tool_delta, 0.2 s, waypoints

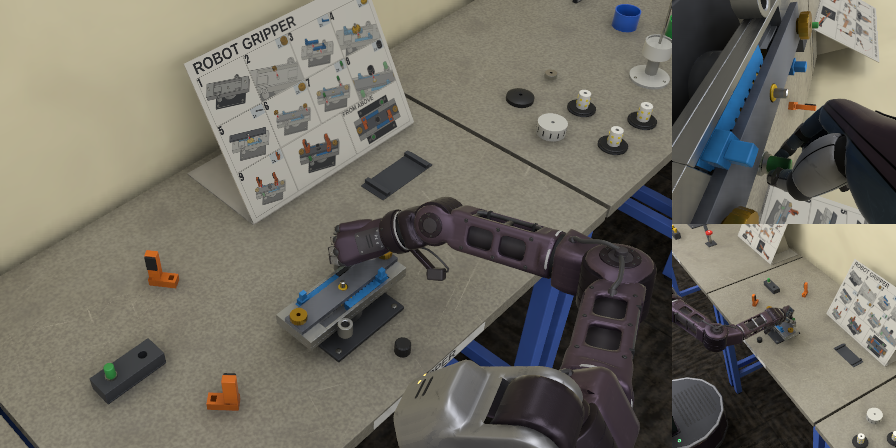R 11 976 937, -32 71 63, -90 -3 -43, 1, tips 11 31 104, 13 51 105, 5 38 53, -9 36 47, -19 35 43. Base. Camera 1046, 0 70 72, 100 0 0

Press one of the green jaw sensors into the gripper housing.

R508500507500501499499t508535479i508465477m500500499r500500499l500500500 B500500500
